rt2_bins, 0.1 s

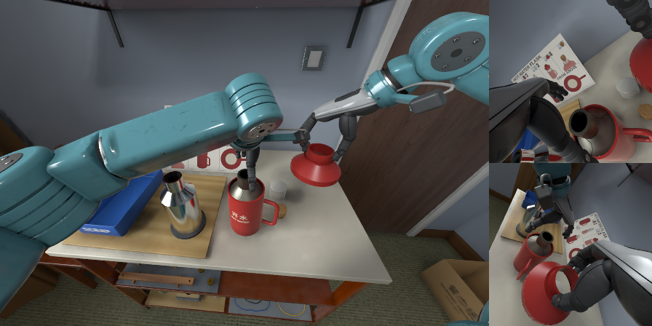R 413 -301 308, 0 0 -100, 84 54 0, 50, tips 17 14 125, 22 79 125, 4 78 126. L 484 -146 239, 0 0 -100, -99 15 0, 96, tips 15 21 118, 21 -114 120, 4 -113 122. Base. Head -20 37. Camera 176 -29 511, 75 -27 -61, -34 -94 0

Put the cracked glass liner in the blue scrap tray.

0 128 128 128 128 128 128 163 128 128 128 128 128 128 128 128 128 127 129 124 128 128 128 0 128 128 128 128 130 128 128 129 128 128 128 128 128 128
